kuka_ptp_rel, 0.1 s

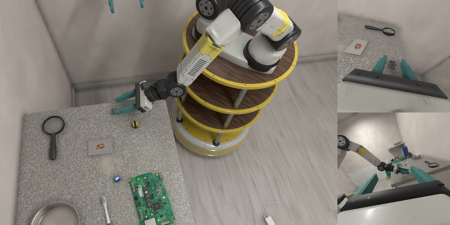R joints 95 24 20 117 56 95 38, 358 -418 241, 72 69 -7, 68 -72 -13, 110. L joints -24 49 1 108 145 32 9, 667 -238 45, 53 -67 -52, -79 -62 0, 48. Camera 1054 195 953, -45 -24 -86, -55 83 6

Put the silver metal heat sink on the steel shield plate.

L: PTP_REL {A1 -0.16, A2 0.88, A3 -0.14, A4 -0.61, A5 0.25, A6 0.26, A7 -0.18}
